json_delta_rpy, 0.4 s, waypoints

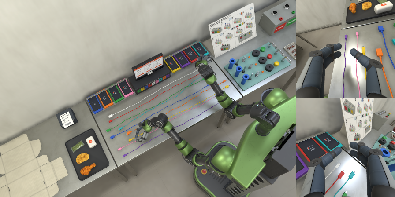R 663 -407 930, 29 -87 -40, -86 -42 29, 20, tips 0 -19 145, 12 18 146, -12 18 146. L 608 393 859, 4 86 -50, 90 -25 -35, 21, tips 0 20 146, 12 -18 147, -12 -18 147. Base. Camera 62 599 2608, 37 -25 -90, -71 -70 -10

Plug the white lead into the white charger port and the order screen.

{"right": {"position": {"x": -50.2, "y": -5.9, "z": -71.7}, "rotation": {"roll": 4.9, "pitch": 7.1, "yaw": -7.0}, "thumb": {"thumb_x": 0.0, "thumb_y": -0.6, "thumb_z": -0.1}, "index": {"index_x": 0.0, "index_y": -0.2, "index_z": -0.1}, "middle": {"middle_x": 0.0, "middle_y": -0.2, "middle_z": -0.1}}, "left": {"position": {"x": 0.1, "y": 0.0, "z": 0.0}, "grip": 0.17, "thumb": {"thumb_x": 0.0, "thumb_y": -0.3, "thumb_z": 0.6}, "index": {"index_x": 0.0, "index_y": -0.3, "index_z": 0.1}, "middle": {"middle_x": 0.0, "middle_y": -0.3, "middle_z": 0.1}}}
